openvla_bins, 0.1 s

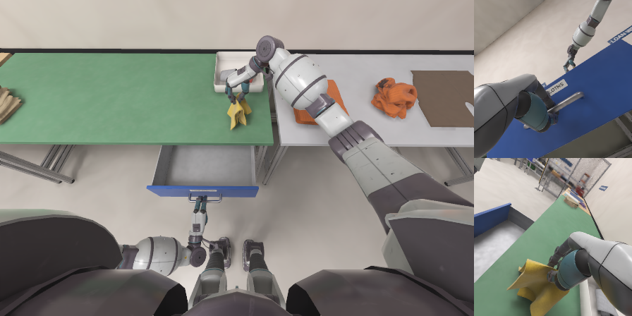R 2 -285 785, -2 45 89, -100 -4 0, 0, tips 24 51 151, 33 72 155, 6 71 154. L -171 212 833, 1 -66 75, 0 75 66, 0, tips 21 -51 152, 29 -63 154, 7 -57 151. Base. Head 0 63. Camera 1514, 0 -45 -89

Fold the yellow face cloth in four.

128 126 125 128 128 128 0 128 128 128 128 128 128 128 128 128 128 128 128 128 128 128 0 128 128 128 128 128 128 128 128 128 128 128 128 128 128
